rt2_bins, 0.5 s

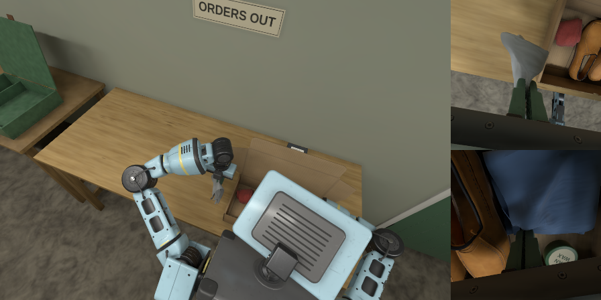R 451 -84 33, 1 -4 -100, 8 -100 4, 2. L 420 262 261, 0 0 -100, 0 -100 0, 4. Base. Camera -15 126 1071, 58 17 -79, 35 -93 6

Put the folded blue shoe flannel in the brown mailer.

0 128 128 127 128 128 128 218 128 128 128 128 128 128 246 128 128 128
